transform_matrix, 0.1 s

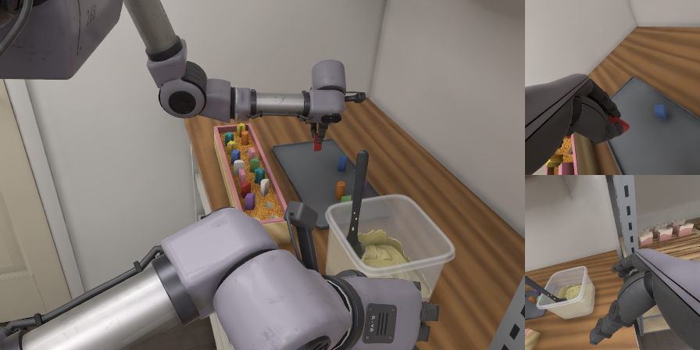R 393 -232 297, 4 73 -68, 99 -12 -7, 96, tips 15 -12 123, 26 105 124, 5 106 125, -16 106 122, -40 102 103. L 449 452 120, 1 -1 -100, 4 -100 1, 11, tips 15 -32 125, 21 -55 125, 5 -61 126, -12 -43 56, -28 -40 51. Base. Camera 255 -588 698, 4 83 -56, 100 -3 3
right matrix: 0.136 0.990 0.041 0.393 0.670 -0.122 0.732 -0.232 0.730 -0.072 -0.680 0.297; gripper: 0.096; thumb: 0.015 -0.012 0.123; index: 0.026 0.105 0.124; middle: 0.005 0.106 0.125; ring: -0.016 0.106 0.122; little: -0.040 0.102 0.103
left matrix: 0.999 0.039 0.006 0.449 0.039 -0.999 -0.006 0.452 0.006 0.007 -1.000 0.120; gripper: 0.011; thumb: 0.015 -0.032 0.125; index: 0.021 -0.055 0.125; middle: 0.005 -0.061 0.126; ring: -0.012 -0.043 0.056; little: -0.028 -0.040 0.051
base: 0.000 0.000 0.000

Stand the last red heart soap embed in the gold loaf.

right matrix: 0.137 0.990 0.041 0.393 0.670 -0.123 0.732 -0.232 0.729 -0.072 -0.680 0.297
left matrix: 0.991 -0.134 -0.005 0.385 -0.134 -0.991 -0.002 0.462 -0.005 0.003 -1.000 0.142; gripper: 0.000; thumb: 0.016 -0.044 0.121; index: 0.021 -0.051 0.123; middle: 0.005 -0.052 0.122; ring: -0.012 -0.042 0.056; little: -0.027 -0.039 0.051
